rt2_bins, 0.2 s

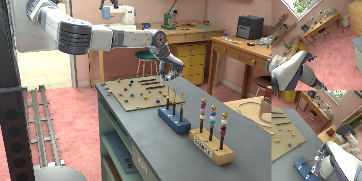R 522 -417 167, 1 0 -100, 96 29 1, 4, tips 18 33 106, 18 59 108, 6 45 64, -10 41 58, -22 41 52. L 500 375 385, 0 0 -100, -96 -29 0, 96, tips 15 12 123, 21 -106 124, 4 -106 125, -13 -107 122, -28 -104 102. Base. Camera -22 -1452 591, 33 87 -37, 93 -36 0

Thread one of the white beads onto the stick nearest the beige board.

0 128 128 124 128 128 128 253 128 128 128 128 128 128 128 128 128 128 128 128 128 128 128 128 128 128 128 128 128 0 128 128 128 128 128 128 128 128 128 128 128 128 128 128 128 128 128 128
